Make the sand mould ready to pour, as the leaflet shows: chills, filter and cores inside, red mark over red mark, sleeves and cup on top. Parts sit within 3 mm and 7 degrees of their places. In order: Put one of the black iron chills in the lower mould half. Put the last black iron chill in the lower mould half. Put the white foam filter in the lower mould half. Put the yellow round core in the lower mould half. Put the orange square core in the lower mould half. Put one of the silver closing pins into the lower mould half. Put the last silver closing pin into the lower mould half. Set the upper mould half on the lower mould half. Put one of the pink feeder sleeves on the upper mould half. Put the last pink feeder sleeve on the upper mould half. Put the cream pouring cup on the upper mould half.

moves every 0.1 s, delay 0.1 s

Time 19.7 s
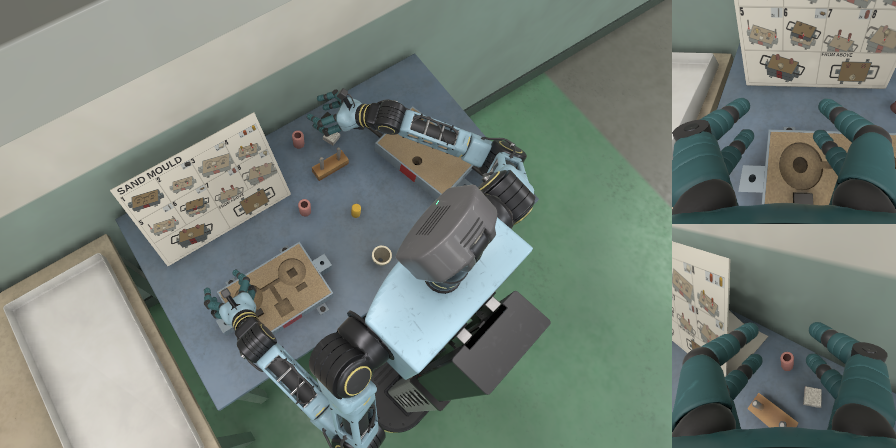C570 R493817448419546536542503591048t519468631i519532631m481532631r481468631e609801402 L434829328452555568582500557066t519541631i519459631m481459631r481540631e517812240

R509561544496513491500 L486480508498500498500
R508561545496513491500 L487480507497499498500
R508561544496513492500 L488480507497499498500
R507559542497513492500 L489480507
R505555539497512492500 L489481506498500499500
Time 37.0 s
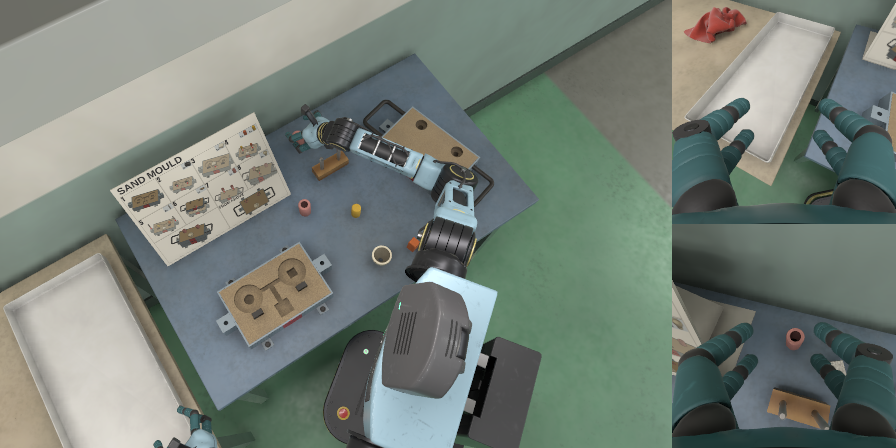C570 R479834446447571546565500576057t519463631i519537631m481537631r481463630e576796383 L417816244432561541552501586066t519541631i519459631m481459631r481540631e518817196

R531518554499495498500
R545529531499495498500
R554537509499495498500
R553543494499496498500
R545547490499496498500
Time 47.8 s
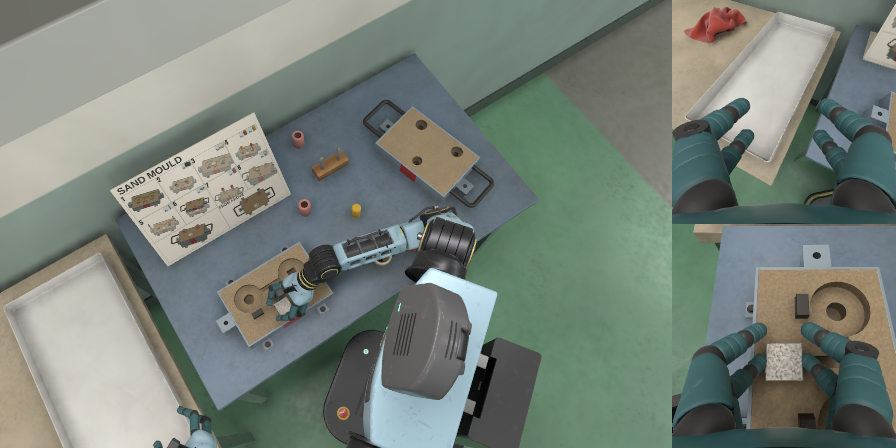C570 R467855320444575464445499583033t519476631i519524631m481525631r481475631e571813363 L417816244432561541552500586066t519541631i519459631m481459631r481540631e518817196

Rt500483500i500518500m500507500r500493500
Rm500510501r500490501
Rm500514501r500486501
Rm500514500r500487500
Rr500490500
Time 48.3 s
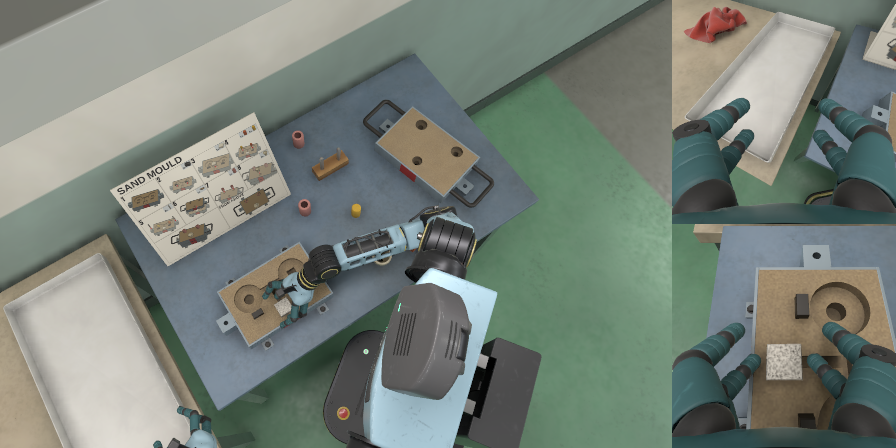C570 R467855320444575464445499583074t519455631i519545631m481535631r481464631e570813363 L417816244432561541552500586066t519541631i519459631m481459631r481540631e518817196

Rm500506500r500494500
hold
hold
hold
R502485507499503501500
R503471516499507502500
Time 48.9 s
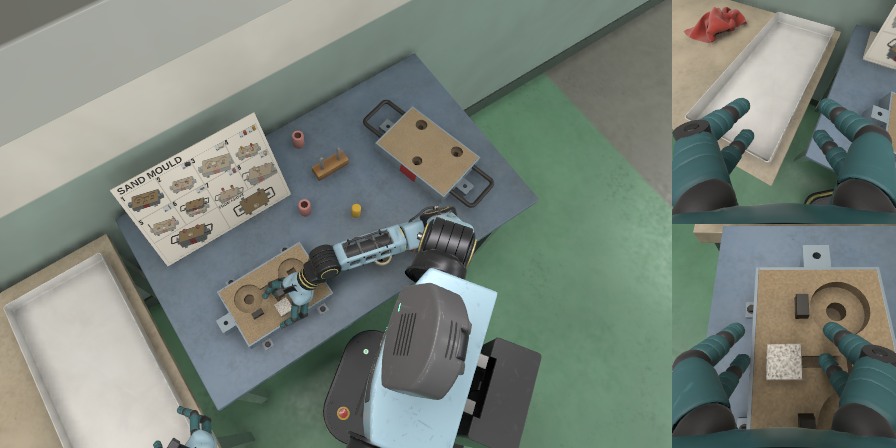C570 R467855320444575464445499583075t519454631i519546631m481546631r481455631e570813363 L417816244432561541552500586066t519541631i519459631m481459631r481540631e518817196

R504461532499513503500
R505460546499518504500
R506462556499521505500
R506463562499522506500
R506464564499523506500
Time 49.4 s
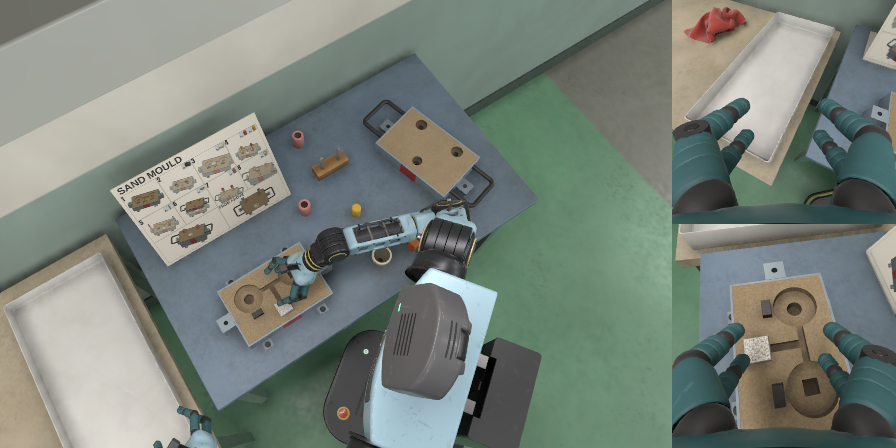C570 R468843332436572472459499591075t519454631i519546631m481546631r481454631e577810367 L417816244432561541552500586066t519541631i519459631m481459631r481540631e518817196

R506465565499523506500e523485507
R507466565500524505500e520487505
R507466565500524505500
R507466566500524505500
R507466565499524506500
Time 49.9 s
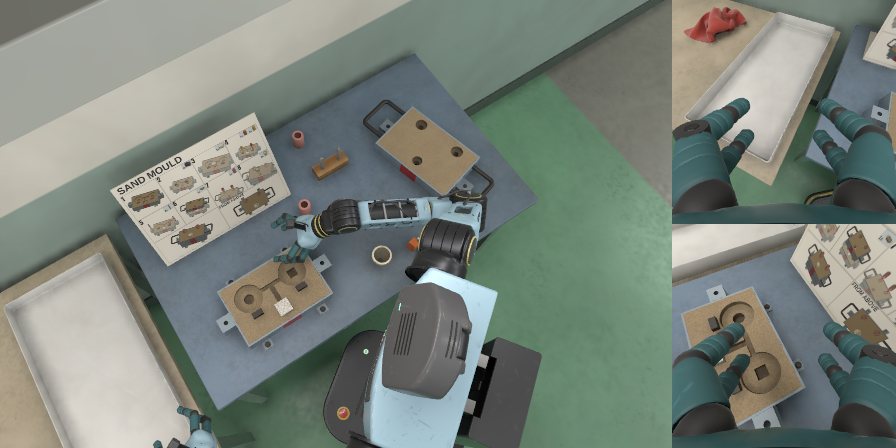C570 R469828360425566494491499600075t519454631i519546631m481546631r481454631e585804370 L417816244432561541552500586066t519541631i519459631m481459631r481540631e518817196

R507467562499523505500
R506471555500521505500
R505479539500515503500
R503488523
hold
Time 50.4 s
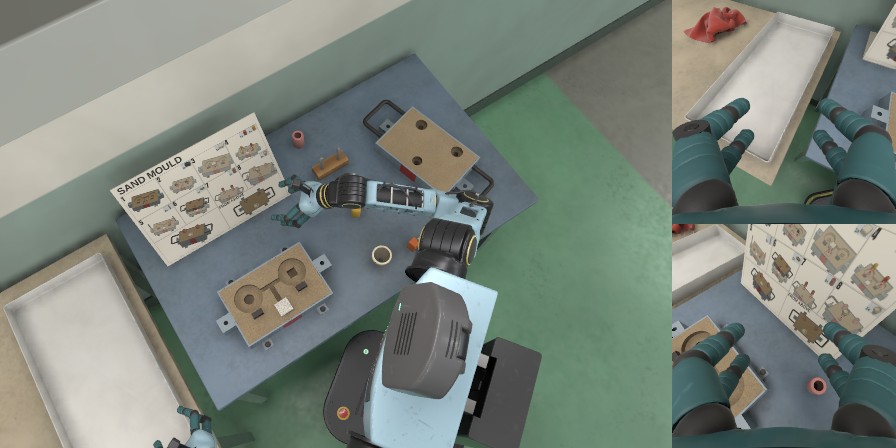C570 R471817381423562513517501599075t519454631i519546631m481546631r481454631e587804369 L417816244432561541552500586066t519541631i519459631m481459631r481540631e518817196

hold
hold
hold
hold
B499497494
B497491485
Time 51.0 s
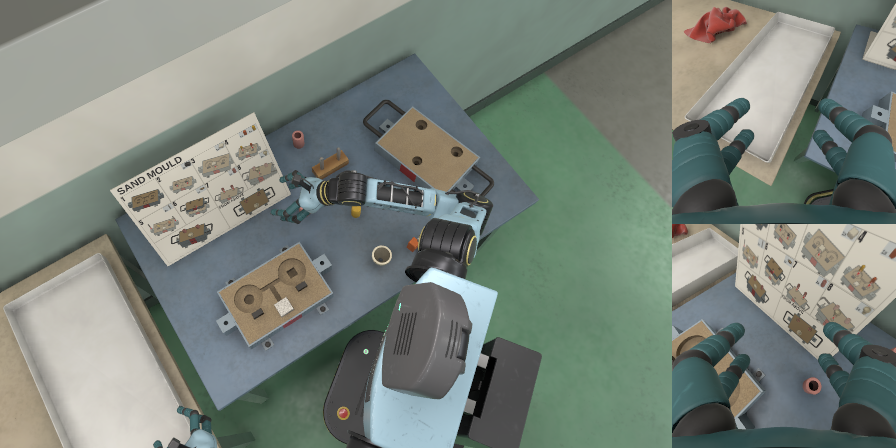C570 R471816383423562515519500598075t519454631i519546631m481546631r481454631e587804369 L417816244432561541552500586066t519541631i519459631m481459631r481540631e518817196

B494485473
R504500502500500501500 B491479462
B488473451
B486467442
B484463434
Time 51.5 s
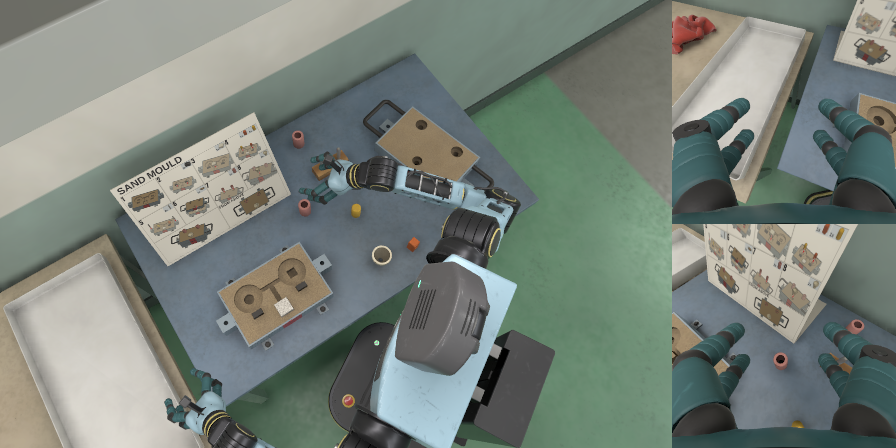C570 R493816400425561525532500595075t519454631i519546631m481546631r481454631e604804371 L422816269438561549562500578066t519541631i519459631m481459631r481540631e517817207

B482460427
B480458422
B480456418
B479455416
R501499499 B479454416
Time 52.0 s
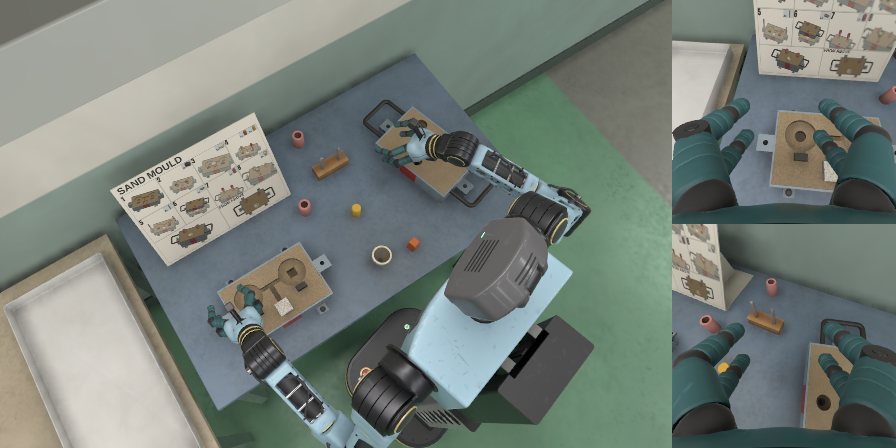C570 R548816427434561544556500583075t519454631i519546631m481546631r481454631e645804369 L444816320453561564581501559066t519541631i519459631m481459631r481540631e519817234

B479455418
B481457422
B482460426
B483463433
B485467440
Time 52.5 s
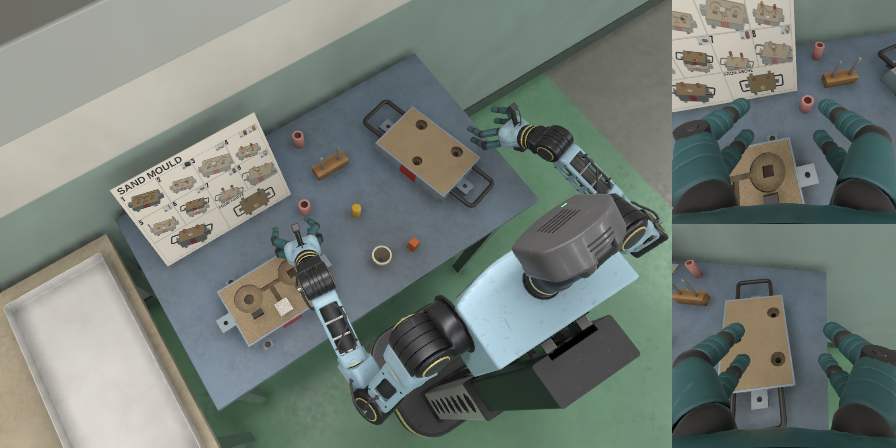C570 R611816439449561561577501564075t519454631i519546631m481546631r481454631e688804356 L481816364473561574594501534066t519541631i519459631m481459631r481540631e528817261

B488472450
B491478460
B494484471
B496491482
hold
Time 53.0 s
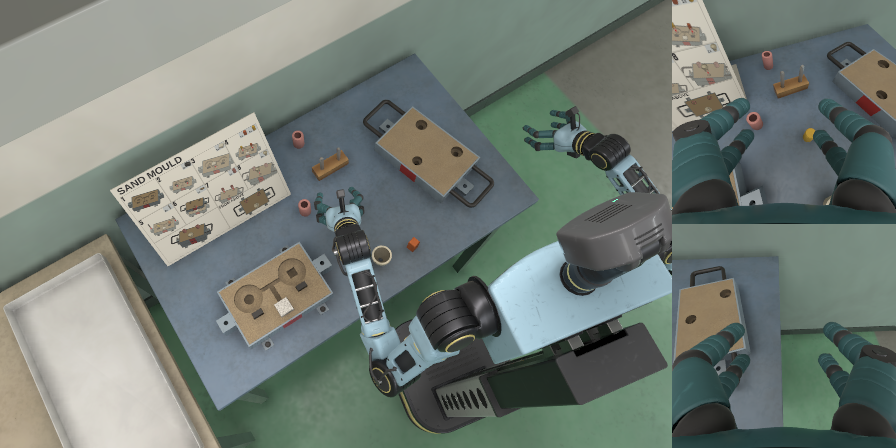C570 R645816437459561568585501552075t519454631i519546631m481546631r481454631e711804342 L506816383484561578598501520066t519541631i519459631m481459631r481540631e538817276

hold
hold
hold
hold
hold
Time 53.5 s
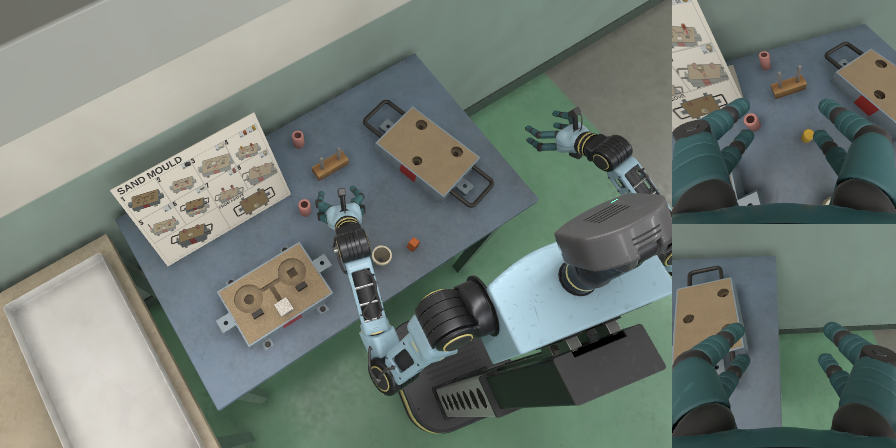C570 R645816437459561568586500551075t519454631i519546631m481546631r481454631e713804341 L506816384485561578598500519066t519541631i519459631m481459631r481540631e538817277

hold
hold
L505512502501498500500t500498500i500502500m500502500r500498500
L512525507501496500500t500490500i500505500m500510500r500496500
L519540511502494500500m500505500
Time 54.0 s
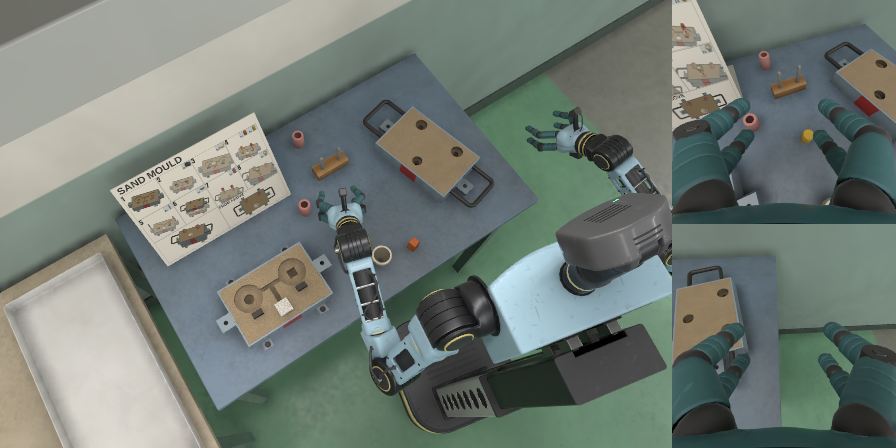C570 R646816437459561568586500551075t519454631i519546631m481546631r481454631e713804341 L506818384484561578598500520064t519540631i519460631m481460631r481540631e539817277

L524548514502493500500t500495500i500505500m500505500r500495500
L526553515502492500500t500498500i500505500m500504500r500495500
L526554515502492501500i500505500r500495500
L524552515502492501500t500497499m500503499r500497499
L521548514502493501500t500493498i500508498m500509498r500491498
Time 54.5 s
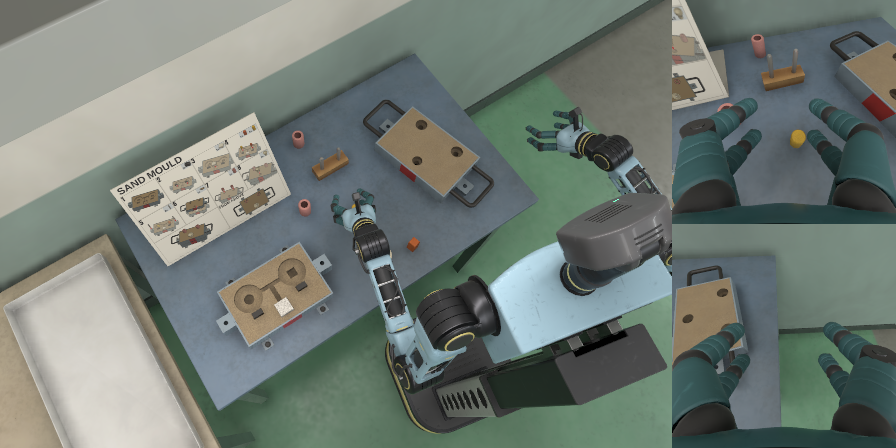C570 R646816437459561568586500551075t519454631i519546631m481546631r481454631e713804341 L514834389477559577596500528049t519532631i519467631m481468631r481534632e553819277

L516542513502494500500t500501500i500501500m500501500r500499500
L510536512t500502500
L505524508501497500500t500503501
L502513504m500498500r500501500
Le499500501
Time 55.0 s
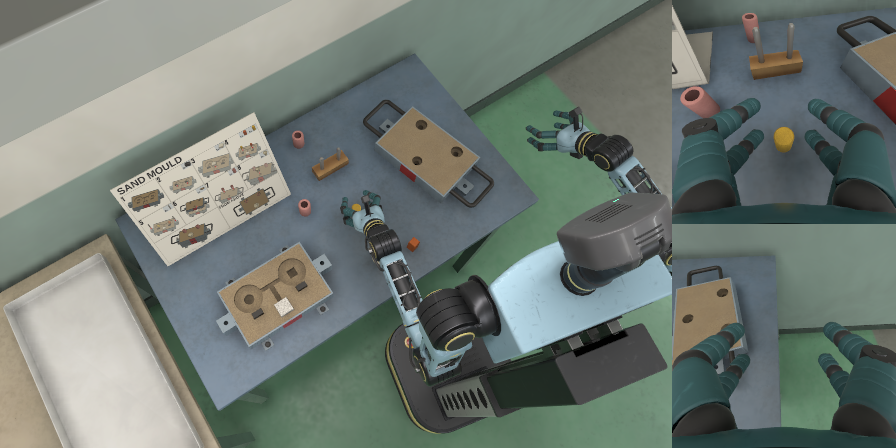C570 R646816437459561568586500551075t519454631i519546631m481546631r481454631e713804341 L519851395471557576593500536045t519531631i519469631m481470631r481531631e563820282

L500501499500500500500
hold
hold
hold
hold
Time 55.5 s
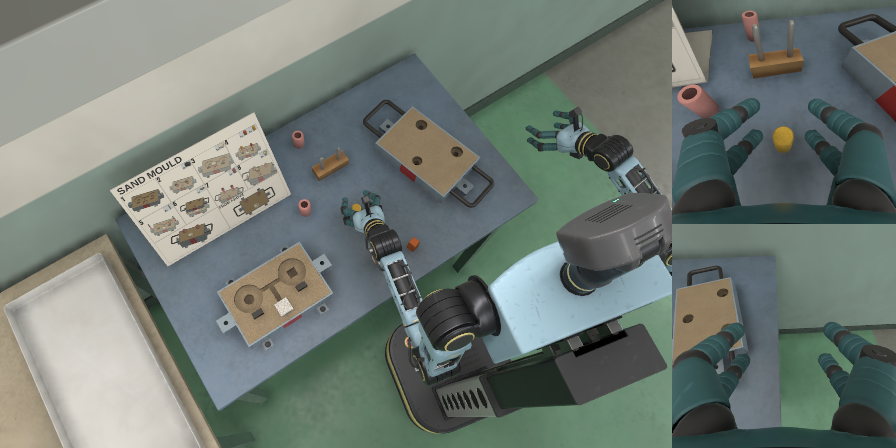C570 R646816437459561568586500551075t519454631i519546631m481546631r481454631e713804341 L519851395471557576593500536046t519531631i519469631m481469631r481531631e563820282

hold
L499500498
hold
L498500498
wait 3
L500507501
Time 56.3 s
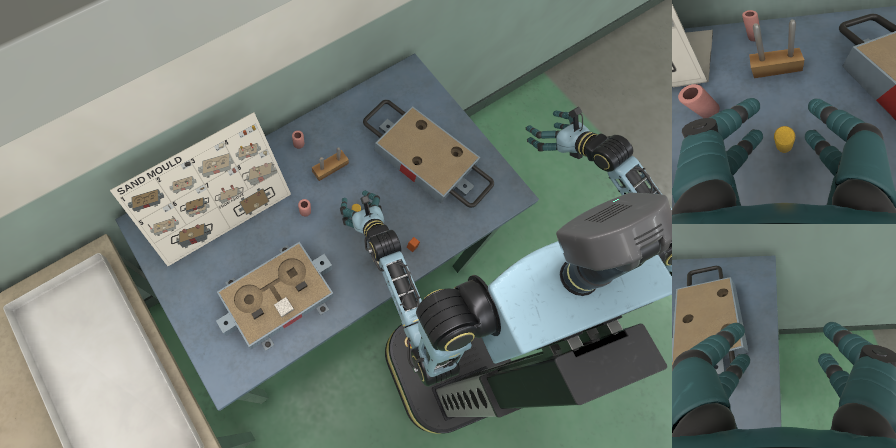C570 R646816437459561568586500551075t519454631i519546631m481546631r481454631e713804341 L519852395471557576593500536046t519531631i519469631m481469631r481531631e563820282

L499514503
L499519505
L499518505
L499513503
hold
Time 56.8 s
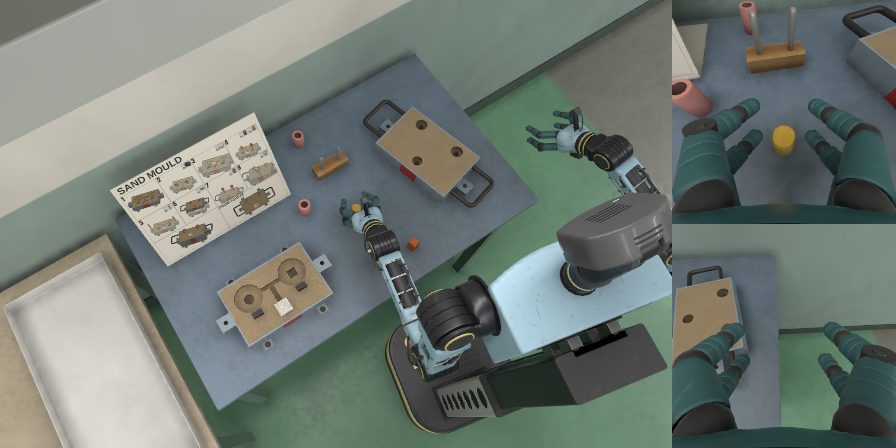C570 R646816437459561568586500551075t519454631i519546631m481546631r481454631e713804341 L519857397471557576593500536046t519531631i519469631m481469631r481531631e562820283

hold
hold
hold
Lt500494500i500506500m500506500r500494500
Lt500488500i500512500m500512500r500488500
Lt500489500i500512500m500512500r500488500
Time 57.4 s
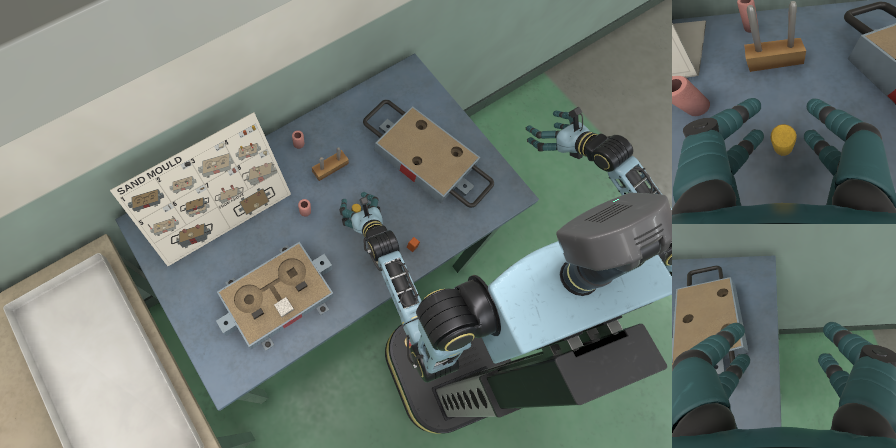C570 R646816437459561568586500551075t519454631i519546631m481546631r481454631e713804341 L519858397471557576593500536040t519528631i519472631m481472631r481528631e562821284

Lt500496499i500506499m500506499r500494499
Lt500497500i500504500m500504500r500496500
Lt500496499i500506498m500506498r500494498
Lt500491497i500513495m500514495r500486495
Lt500489496i500517493m500519493r500481493
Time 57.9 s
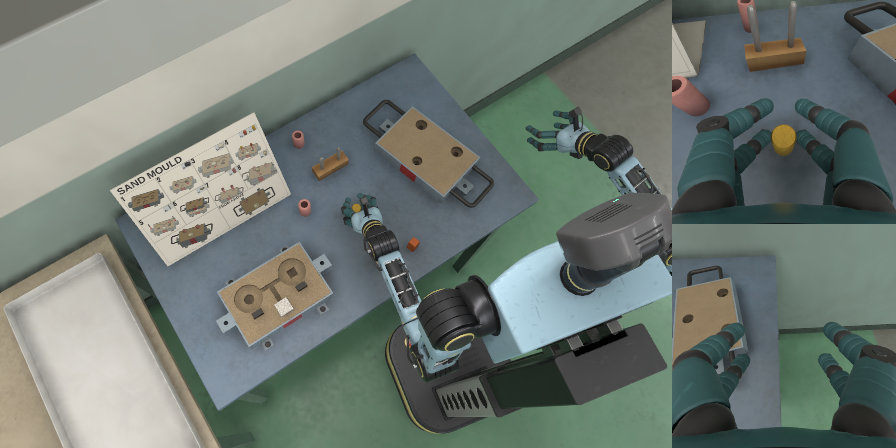C570 R646816437459561568586500551075t519454631i519546631m481546631r481454631e713804341 L519858397471557576593500536017t519517630i519484630m481480631r481520631e562821284

Lt500493497i500511496m500516494r500484494
Lt500507503i500491504m500501501r500499501
Lm500502501r500498501
Lt500507503
hold
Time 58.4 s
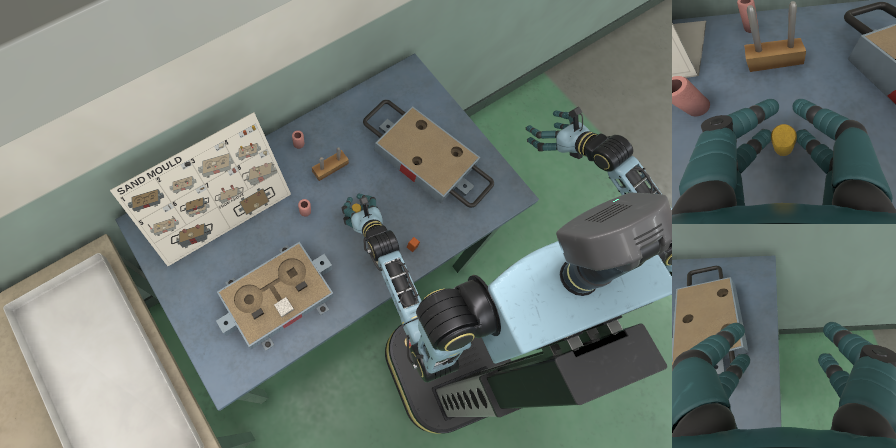C570 R646816437459561568586500551075t519454631i519546631m481546631r481454631e713804341 L519858397471557576593500536012t519516630i519487629m481480632r481520632e562821284

Lm500504499r500496499
hold
L499498498i500499500m500505499r500495499
L496484496500498500500r500495498
L490470491500496500500m500506498
L478462480500493500500r500494498
L466463469500490500500
